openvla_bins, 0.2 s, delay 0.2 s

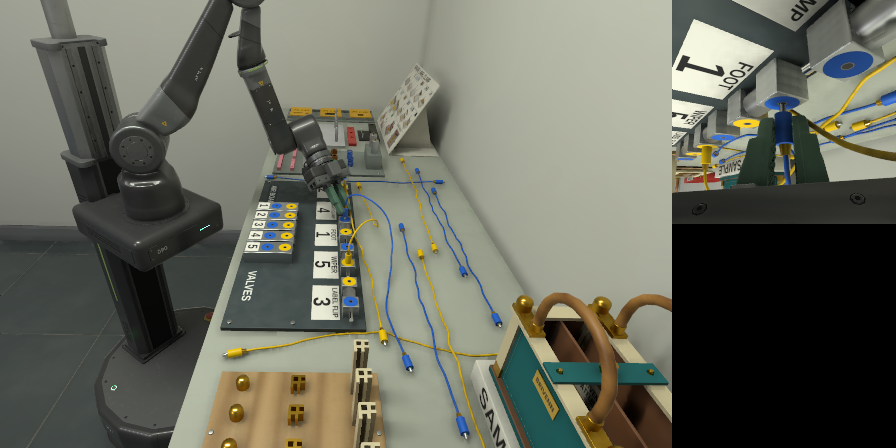R 19 -41 1023, 44 89 -9, 75 -31 58, 12. Camera 570, 4 -85 -53

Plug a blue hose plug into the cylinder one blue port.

127 133 131 128 128 128 1
